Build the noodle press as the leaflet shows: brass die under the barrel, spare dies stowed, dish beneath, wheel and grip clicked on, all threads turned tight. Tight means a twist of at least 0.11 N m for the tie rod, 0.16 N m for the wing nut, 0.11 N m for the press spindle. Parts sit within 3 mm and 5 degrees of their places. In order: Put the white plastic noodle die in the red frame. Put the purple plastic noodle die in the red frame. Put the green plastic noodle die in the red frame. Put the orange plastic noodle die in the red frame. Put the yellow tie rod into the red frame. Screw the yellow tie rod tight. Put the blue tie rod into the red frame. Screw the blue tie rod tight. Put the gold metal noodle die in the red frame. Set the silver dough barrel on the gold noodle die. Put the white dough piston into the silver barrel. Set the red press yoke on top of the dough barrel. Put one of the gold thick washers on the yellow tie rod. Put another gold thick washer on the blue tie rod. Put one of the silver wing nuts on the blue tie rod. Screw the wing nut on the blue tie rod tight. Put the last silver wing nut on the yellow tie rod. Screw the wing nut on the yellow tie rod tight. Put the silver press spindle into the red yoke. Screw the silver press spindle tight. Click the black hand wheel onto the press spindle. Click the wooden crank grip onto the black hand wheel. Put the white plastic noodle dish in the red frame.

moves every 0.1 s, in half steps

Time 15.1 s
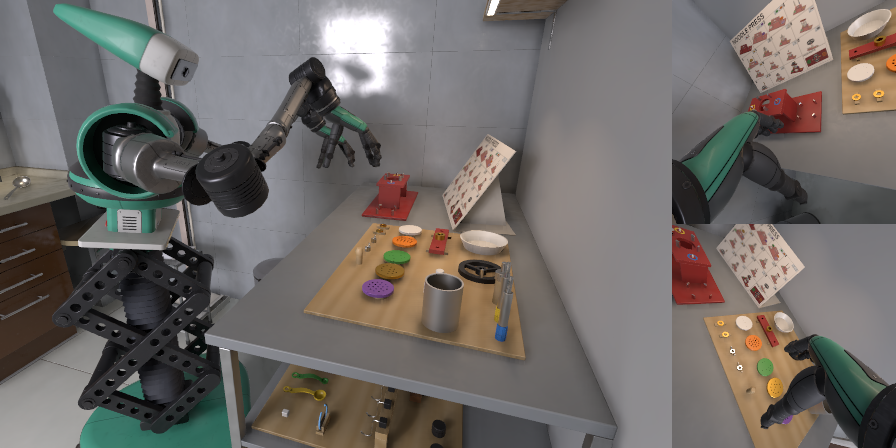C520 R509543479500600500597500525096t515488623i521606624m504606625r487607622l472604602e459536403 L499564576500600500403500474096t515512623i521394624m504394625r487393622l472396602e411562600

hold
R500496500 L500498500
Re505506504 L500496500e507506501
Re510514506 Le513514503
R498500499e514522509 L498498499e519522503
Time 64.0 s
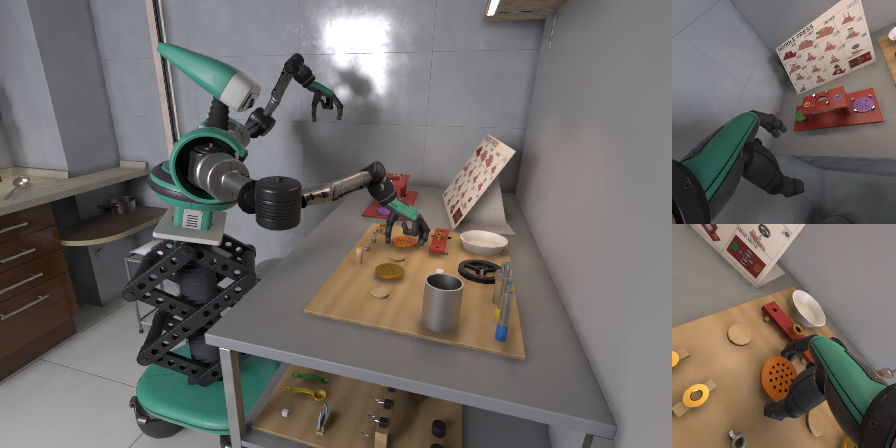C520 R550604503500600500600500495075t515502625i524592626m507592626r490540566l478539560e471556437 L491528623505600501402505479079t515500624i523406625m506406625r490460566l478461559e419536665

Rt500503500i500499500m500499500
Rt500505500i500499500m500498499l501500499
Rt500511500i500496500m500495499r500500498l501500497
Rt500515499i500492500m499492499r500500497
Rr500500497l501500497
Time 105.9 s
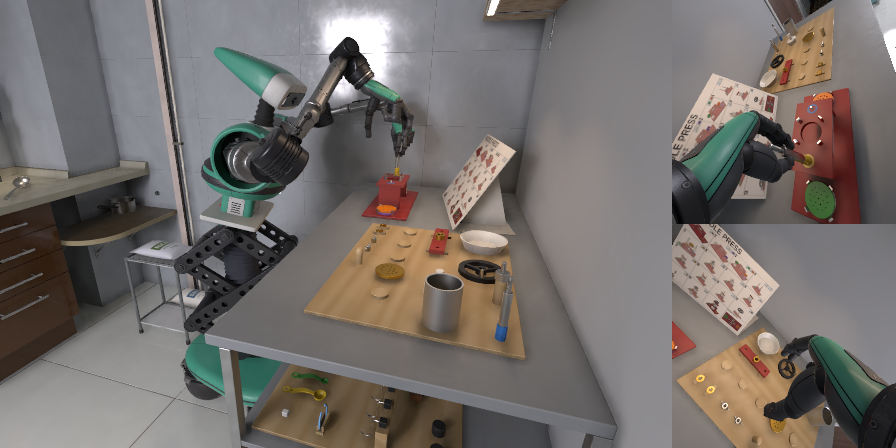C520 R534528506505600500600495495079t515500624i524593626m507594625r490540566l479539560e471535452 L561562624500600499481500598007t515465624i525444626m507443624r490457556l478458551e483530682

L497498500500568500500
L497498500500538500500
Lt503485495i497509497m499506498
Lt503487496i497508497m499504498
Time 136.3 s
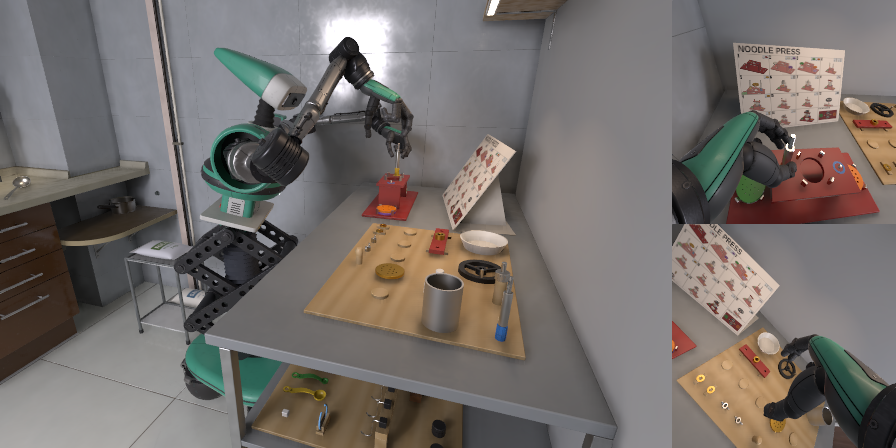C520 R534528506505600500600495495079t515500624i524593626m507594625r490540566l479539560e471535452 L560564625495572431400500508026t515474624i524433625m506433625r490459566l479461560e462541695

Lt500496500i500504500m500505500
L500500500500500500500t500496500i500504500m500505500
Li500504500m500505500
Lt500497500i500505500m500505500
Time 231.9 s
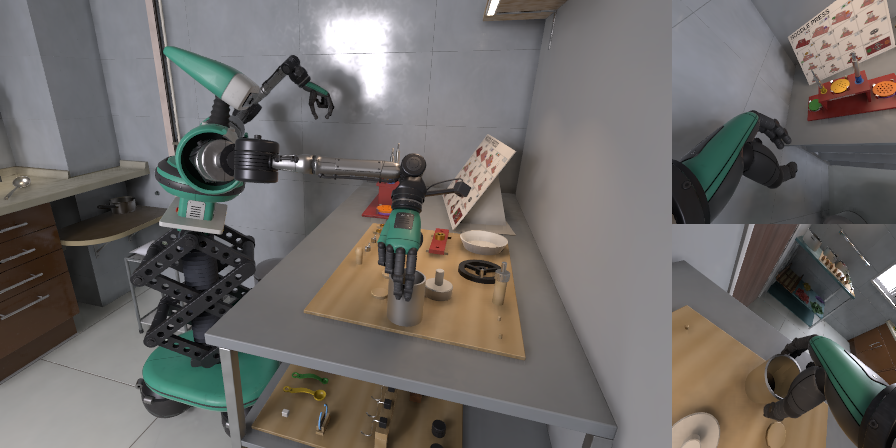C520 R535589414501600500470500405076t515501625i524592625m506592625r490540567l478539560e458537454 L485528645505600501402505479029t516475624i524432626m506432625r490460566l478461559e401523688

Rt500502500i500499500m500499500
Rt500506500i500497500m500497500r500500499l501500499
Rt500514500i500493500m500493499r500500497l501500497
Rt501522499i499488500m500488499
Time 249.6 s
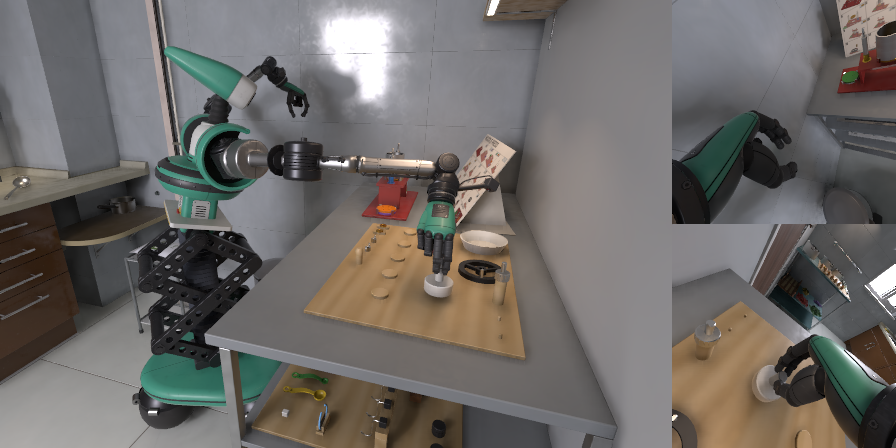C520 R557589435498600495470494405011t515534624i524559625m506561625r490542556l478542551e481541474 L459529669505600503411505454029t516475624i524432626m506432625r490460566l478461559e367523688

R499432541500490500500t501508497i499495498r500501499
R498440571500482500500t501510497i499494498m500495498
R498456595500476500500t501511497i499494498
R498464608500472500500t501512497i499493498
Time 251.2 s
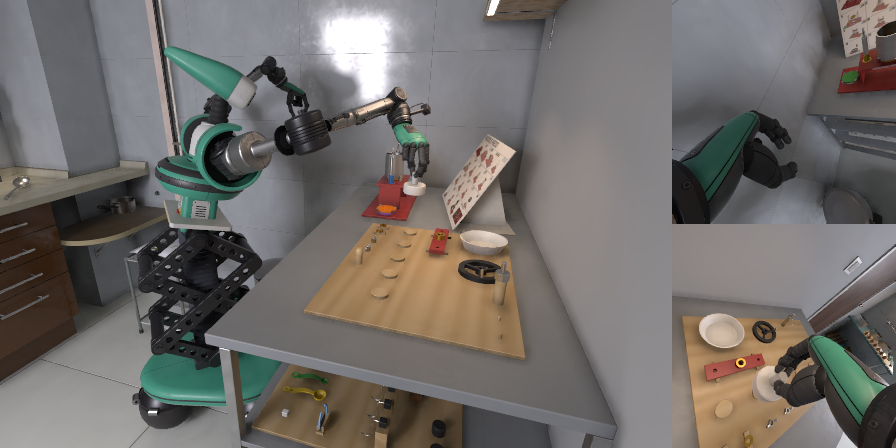C520 R557556517502600494541494409010t514534624i523558625m506560625r490543556l478542551e484525485 L459528669505600503411505454029t516475624i524432626m506432625r490460566l478461559e367523688

R498464608502470501500
R498464608500470500500e511458559
R498464608500472500500e507456563
R497462610501472498500e506462565
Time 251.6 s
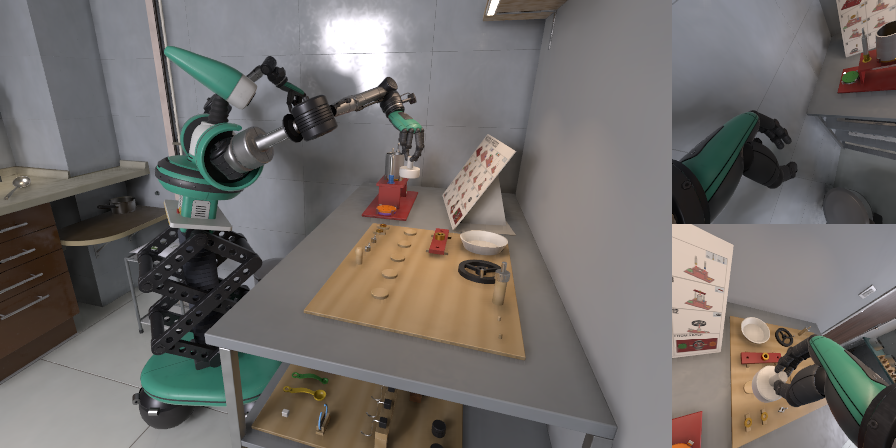C520 R557549539503600495559494419010t514534624i523558625m506560625r490543556l478542551e487517497 L459528669505600503411505454029t516475624i524432626m506432625r490460566l478461559e367523688

R497464610503472500500e506470568
R500462609501472498500e506478570
R500462609500472500500e505484575
R498466608500472500500e499484575
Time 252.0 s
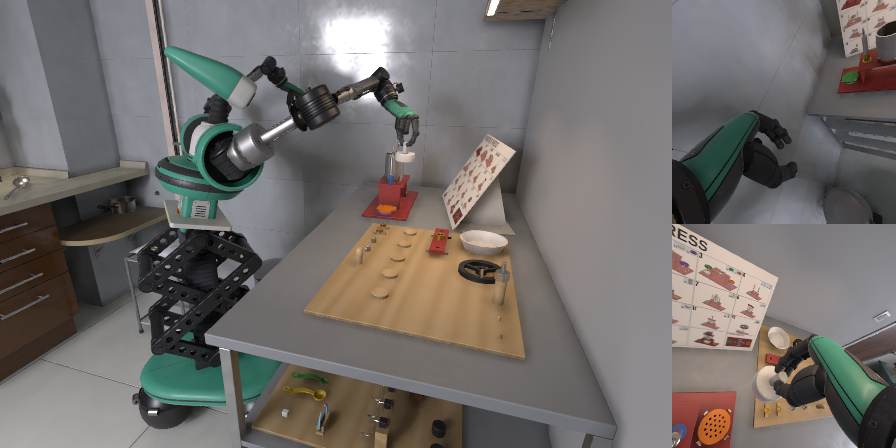C520 R557541562503600496574495433010t514534624i523558625m506560625r490543556l478542551e488512513 L459528669505600503411505454029t516475624i524432626m506432625r490460566l478461559e367523688

R498464608501470498500
R498464608501470498500
R498464608500472500500
R498464611501472498500
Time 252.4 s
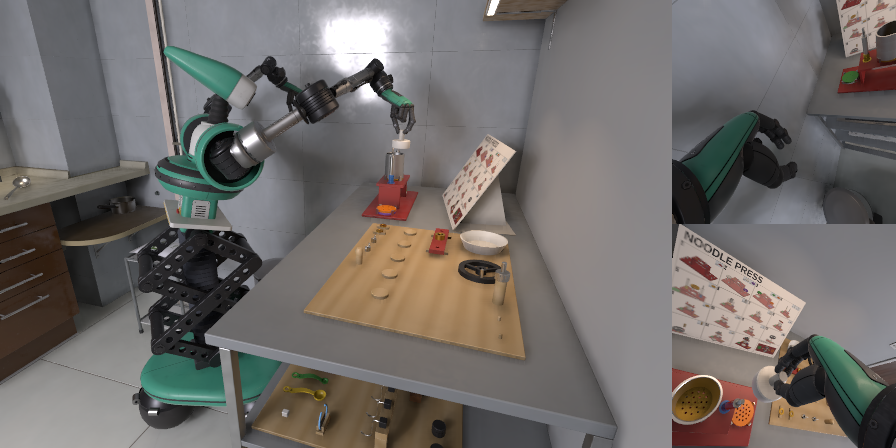C520 R556534585504600497586495449010t514534624i523558625m506560625r490543556l478542551e487510530 L459529669505600503411505454029t516475624i524432626m506432625r490460566l478461559e367523688

R498472608501472498500
R499502598501474498500
R499534582501478498500
R500554550501486498500
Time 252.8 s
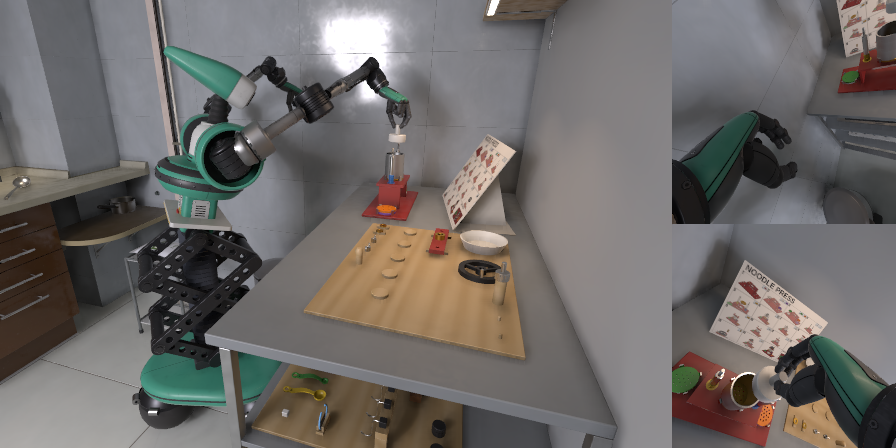C520 R556534605504600498594495466010t514534624i523558625m506560625r490543556l478542551e484512548 L459529669505600503411505454029t516475624i524432626m506432625r490460566l478461559e367523688

R502554520
R502536501
hold
hold
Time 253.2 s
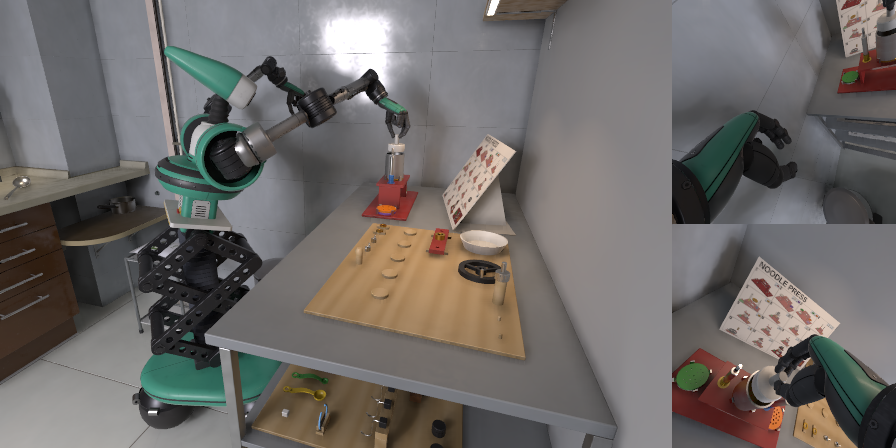C520 R556542608505600498595495468010t514534624i523558625m506560625r490543556l478542551e486515546 L459528669505600503411505454029t516475624i524432626m506432625r490460566l478461559e367523688

hold
R494500498501500496500
R491502498502500494500t502512496i499492497
R491504498
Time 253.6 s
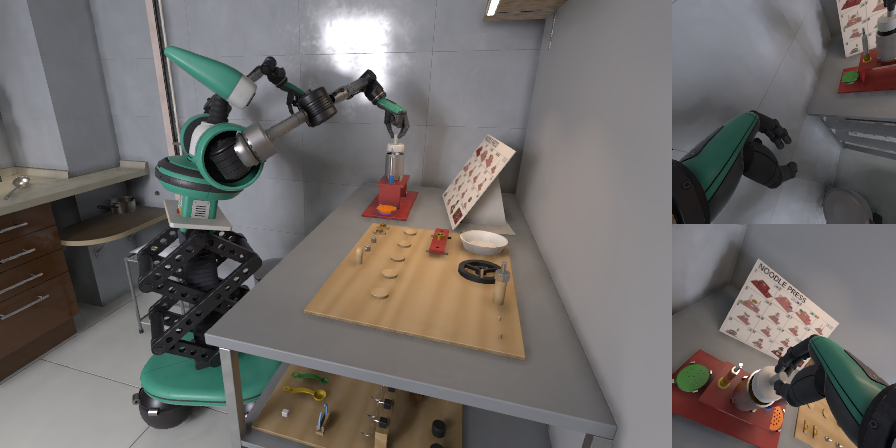C520 R556542608507600499595493468010t514534624i524558625m506560625r490543556l478542551e486514544 L459529669505600503411505454029t516475624i524432626m506432625r490460566l478461559e367523688

R496508499501500498500
R497520500
R500534500
R500542500
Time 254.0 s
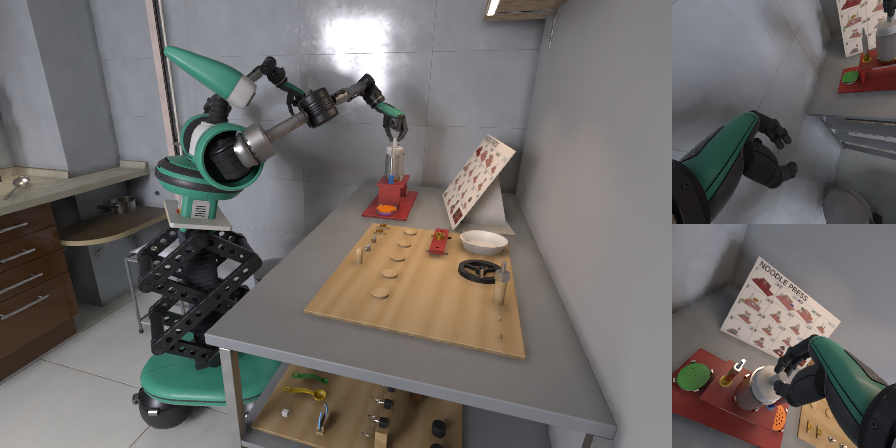C520 R555546608508600499594492468010t514534624i524558625m506560625r490543556l478542551e488515542 L459529669505600503411505454029t516475624i524432626m506432625r490460566l478461559e367523688

R500542500
R500540500
R500542500
R498542499
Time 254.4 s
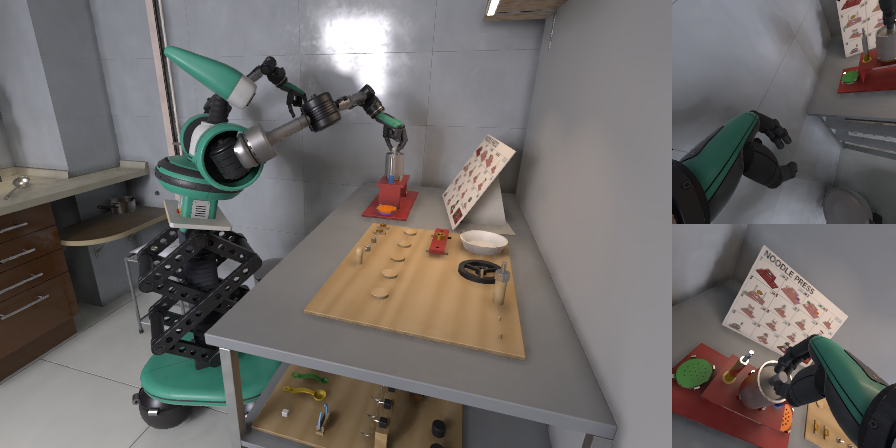C520 R555556608508600499595492468010t514534624i524558625m506560625r490543556l478542551e490518540 L459529669505600503411505454029t516475624i524432626m506432625r490460566l478461559e367523688

R498538499
R498524499
hold
R501500498
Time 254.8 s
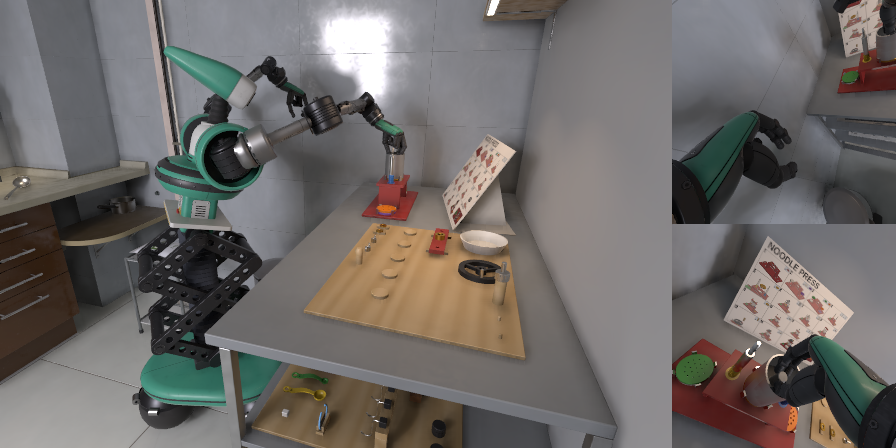C520 R555561608508600499594492468010t514534624i524557625m506560625r490543556l478542551e491520539 L459528669505600503411505454029t516475624i524432626m506432625r490460566l478461559e367523688

hold
Rt502509497i499495498m500496498
Rt501503499i500498499m500499499
Rt500499500i500501500m500501500
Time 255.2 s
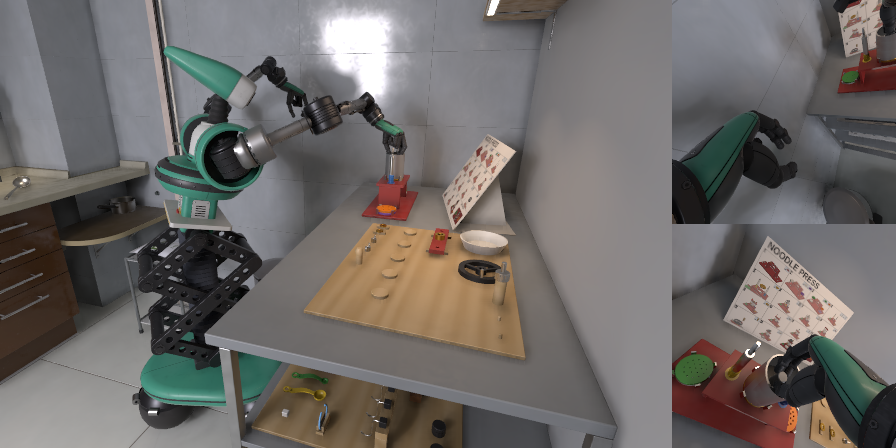C520 R555561608508600499594492468010t515533624i524558625m506559624r490543556l478542551e491520539 L459529669505600503411505454029t516475624i524432626m506432625r490460566l478461559e367523688

Ri500501500m500502500
Rt499498500i500502500m500503500
Ri500502500m500504501
Rt499497500m500505501
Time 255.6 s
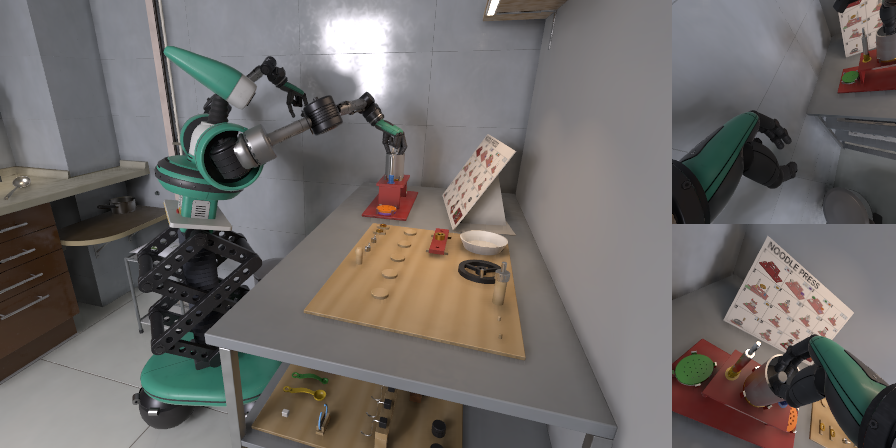C520 R555561608508600499595492468012t515533624i524560625m506559624r490543556l478542551e491520539 L459529669505600503411505454029t516475624i524432626m506432625r490460566l478461559e367523688

hold
Rt499496500m500506501
Rt499495500
R500498500m500507502
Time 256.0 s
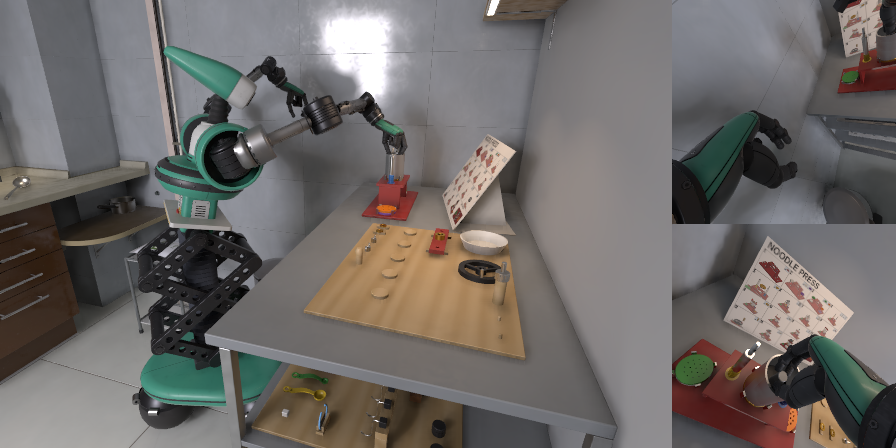C520 R555561608508600499595492468012t515533623i524561625m506560624r490543556l478542551e491520539 L459528669505600503411505454029t516475624i524432626m506432625r490460566l478461559e367523688

R500482500t499494501
R500462500m500508502
R500448500i500501500m500504501r500500501
R498440499t501501501i499502500m500498500r500499502l500499501
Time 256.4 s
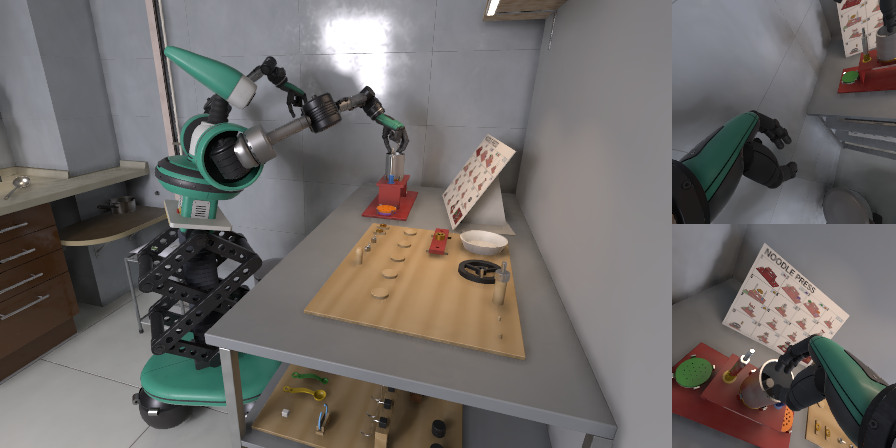C520 R555554608508600499594492468022t514528624i524561625m506567626r490543556l478542551e489518540 L459529669505600503411505454029t516475624i524432626m506432625r490460566l478461559e367523688

R498424499i499502500r500498506l501498505
R501414493t501498500i500506500m500501500r500499504l501497505
R505434465t501492500i500511500m501508500r500499506l501498505
R513468435t500486500i500515500m501514500r500499505l500499504
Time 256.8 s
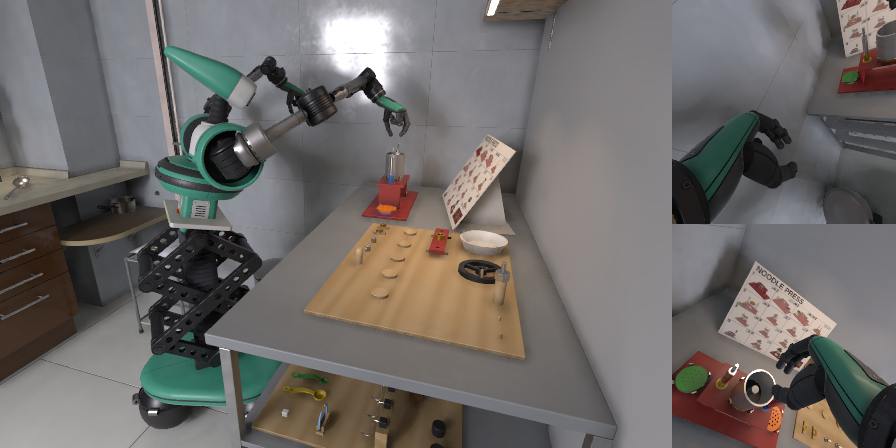C520 R555539606508600499595492468028t515526624i524568625m506568626r490541562l479539556e486513541 L459529669505600503411505454029t516475624i524432626m506432625r490460566l478461559e367523688

R519508412500500503500t500486500i500514500m500514500l500500503
R520538405r500500502
R519554403500502503500l500500501
R517554405500502503500
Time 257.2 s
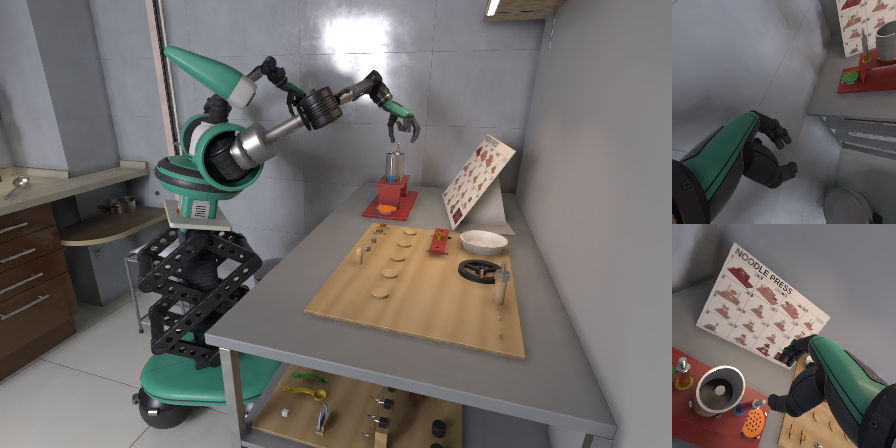C520 R559545587507600500594493468055t515512624i524582625m506582626r490540566l478539559e490515522 L459529668505600503411505454029t516475624i524432626m506432625r490460566l478461559e367523688

R519552406
R519552406500500503500
R517554405
R519556403500500503500
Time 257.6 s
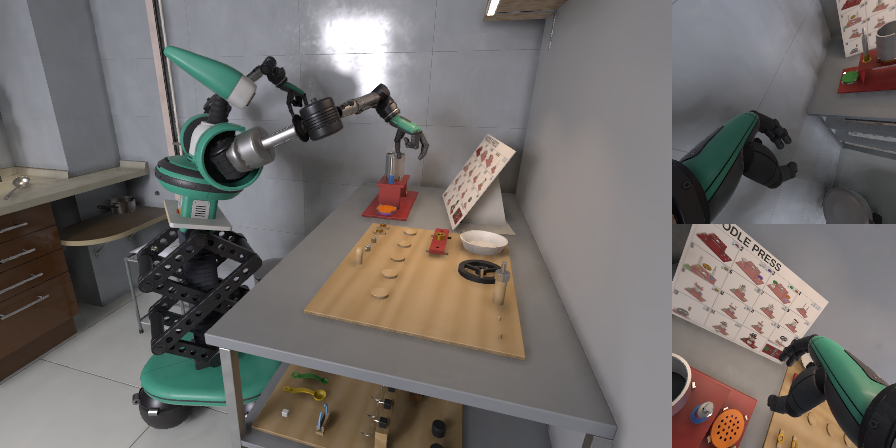C520 R563556567505600500594495468055t515512624i524582625m506582626r490540566l478539559e491521504 L459528669505600503411505454029t516475624i524432626m506432625r490460566l478461559e367523688

R519554406500500503500
R519554406499502504500
R519552406
R519552406
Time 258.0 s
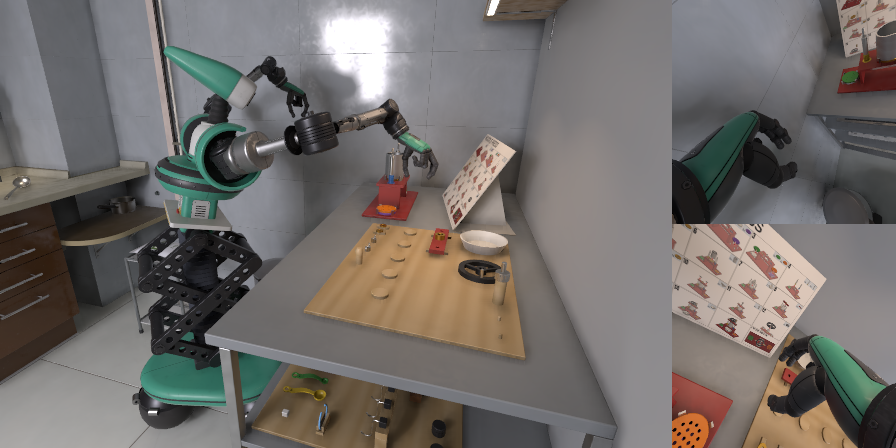C520 R567567548503600500594497467055t515512624i524582625m506582626r490540566l478539559e488528489 L459529669505600503411505454029t516475624i524432626m506432625r490460566l478461559e367523688

R517554405
R517554405500500503500
R520552405
R519552406500502503500
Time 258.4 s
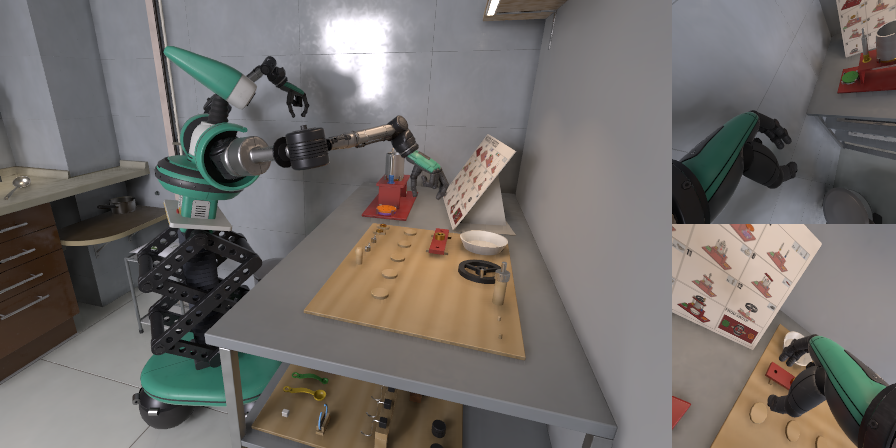C520 R571579528502600500594498467055t515512624i524582625m506582626r490540566l478539559e483536478 L459528669505600503411505454029t516475624i524432626m506432625r490460566l478461559e367523688

R519554406
R517552408
R517548415500500500500
R514540428
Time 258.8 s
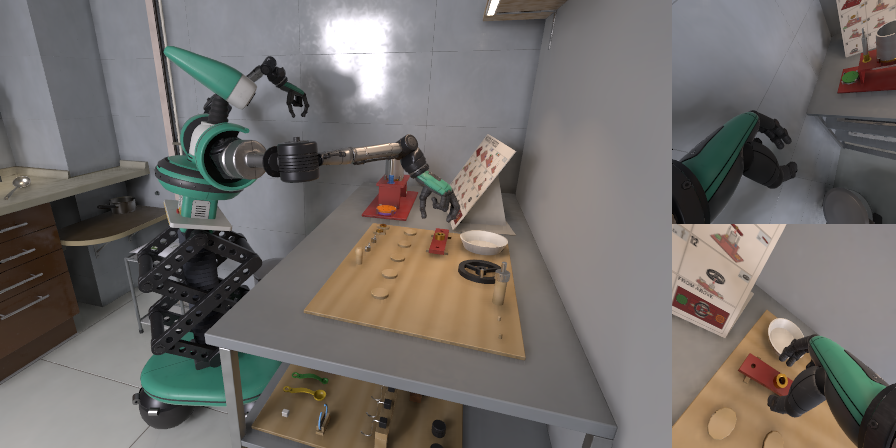C520 R574590509500600500594500466055t515512624i524582625m506582626r490540566l478539559e478541471 L459528669505600503411505454029t516475624i524432626m506432625r490460566l478461559e367523688

R508524457
hold
R500498500500500500500
hold
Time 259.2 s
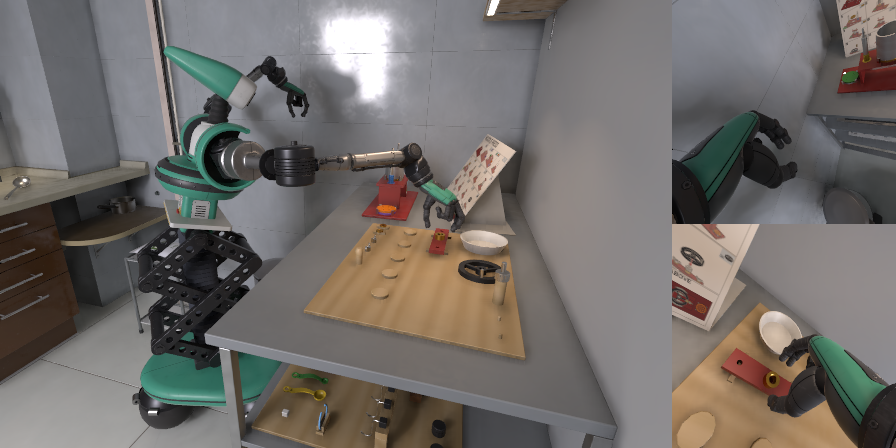C520 R575593503500600500594500466055t515512624i524582625m506582626r490540566l478539559e477543470 L459528669505600503411505454029t516475624i524432626m506432625r490460566l478461559e367523688

hold
R502512501499502502500e505494504
R502524504499504502500e506494508
R502532504
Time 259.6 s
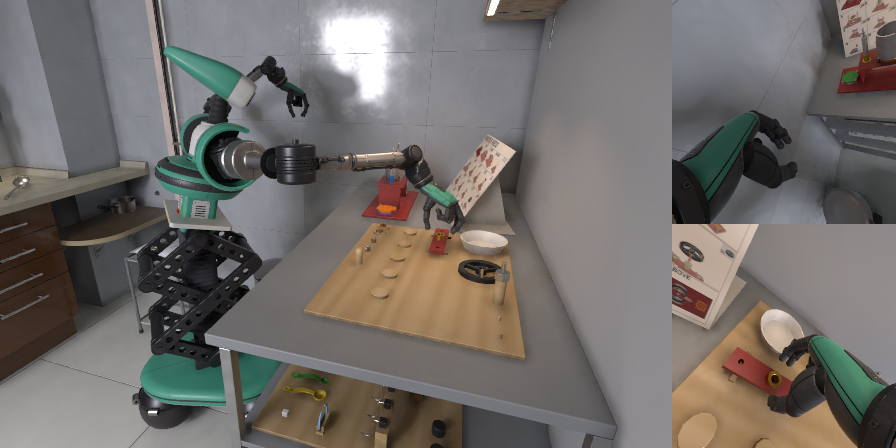C520 R575595504499600500594500465055t515512624i524582625m506582626r490540566l478539559e478542471 L459528669505600503411505454029t516475624i524432626m506432625r490460566l478461559e367523688

R500534500
R498536499
R500530500
R500518500
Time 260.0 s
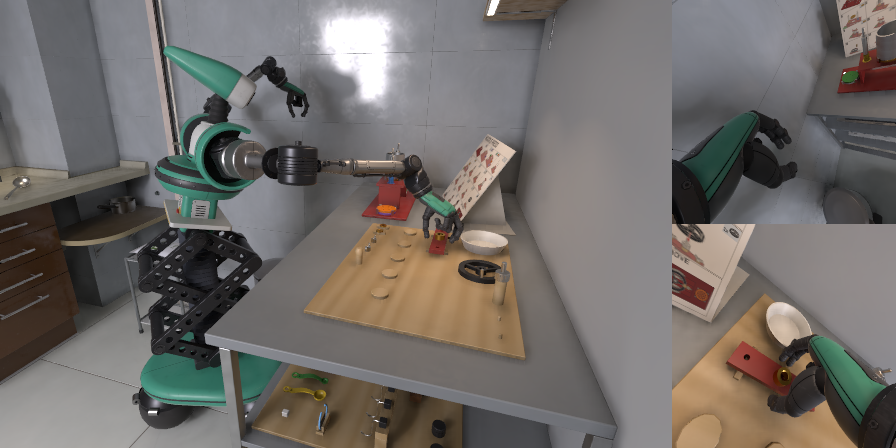C520 R575602504499600500594501465055t515512624i524582625m506582626r490540566l478539559e478543471 L459529669505600503411505454029t516475624i524432626m506432625r490460566l478461559e367523688

hold
hold
Rt500504500i500497500m500497500
Rt500510500i500492500m500491500
Rt500512500i500488500m500488500
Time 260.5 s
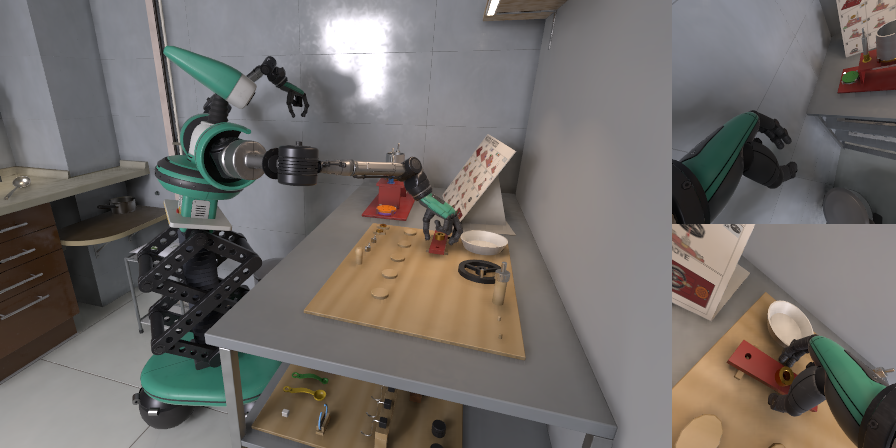C520 R575603504499600500594500465048t515516625i524578625m506578626r490540566l478539559e478543471 L459528669505600503411505454029t516475624i524432626m506432625r490460566l478461559e367523688

Rt500505499i500498500m500498499
Rt500499500i499500500m500500499
Rt501505499i499497500m500496499
Rt501514498i499492499m500491499r500500497l501501498
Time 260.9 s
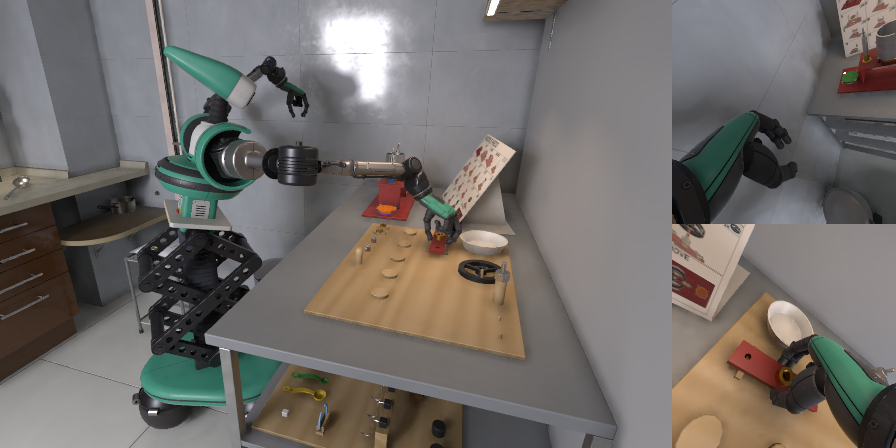C520 R575603504499600500594500465037t515521624i523573626m506573625r490540566l478539559e478543471 L459528669505600503411505454029t516475624i524432626m506432625r490460566l478461559e367523688

Rt502520495i499489498m500489497
Rr500500497l501501497
Rt501520495i499490498m500489497r500500497
Rt501519495r500500497l500500498
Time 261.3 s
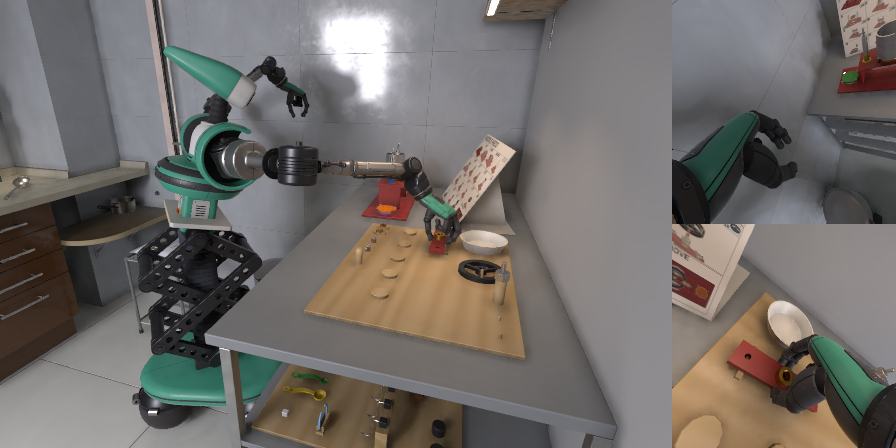C520 R575603504499600500594500465035t515522624i523572625m507572625r490540561l479540556e478543471 L459528669505600503411505454029t516475624i524432626m506432625r490460566l478461559e367523688

Rr500500497l500500498
hold
R500496500r500501497l500501498
R500480500
R499460502l500501498
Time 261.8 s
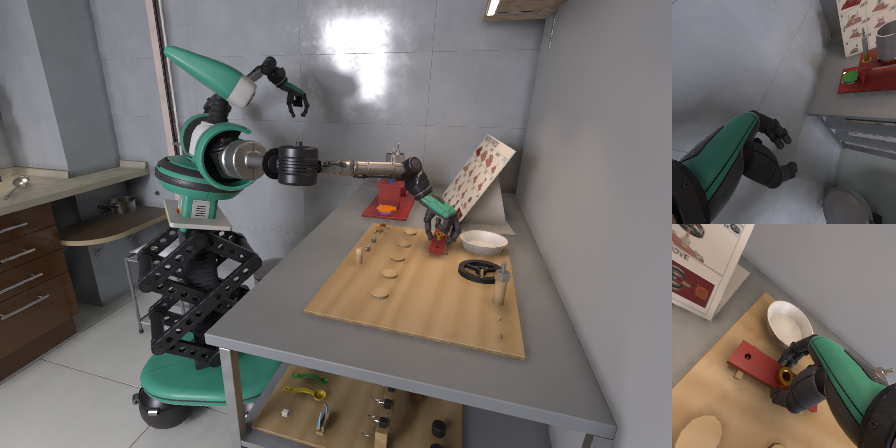C520 R575602504499600499594501465035t515522624i523572625m507572625r490541558l479541553e478543471 L459529669505600503411505454029t516475624i524432626m506432625r490460566l478461559e367523688

R498432509r499501498l500501498
R495416519
R490418549
R484434578500498500500e518470525 Le500502500
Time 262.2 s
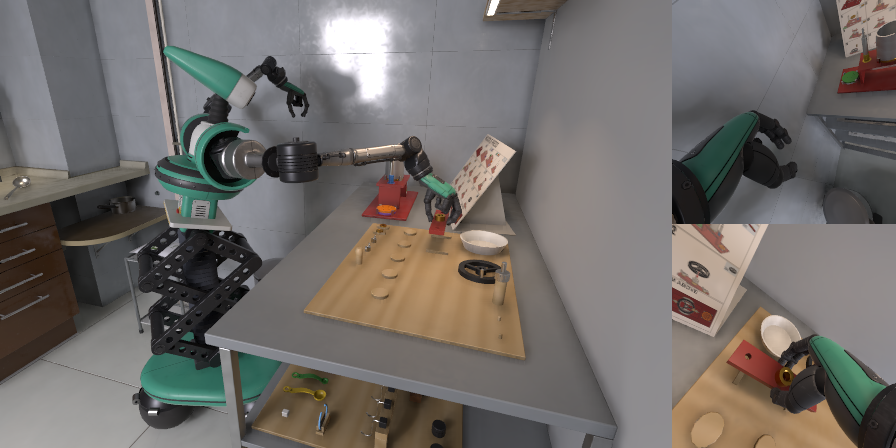C520 R575587508500600500593500465035t515522624i523572625m507572625r490542556l478542551e479540472 L459528668505600503411505454029t516475624i524432626m506432625r490460566l478461559e367523688

R481446597
R482448600
R482446600500498500500
R480448598
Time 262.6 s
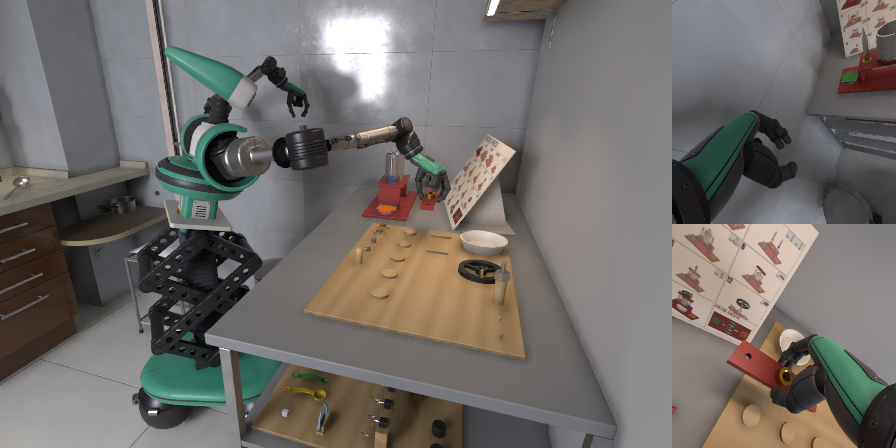C520 R571577529500600500594500466035t515522624i523572625m507572625r490542556l478542551e484534480 L459529669505600503411505454029t516475624i524432626m506432625r490460566l478461559e367523688

R479448597
R480448598501498498500
R480448598e520462561
R480448598
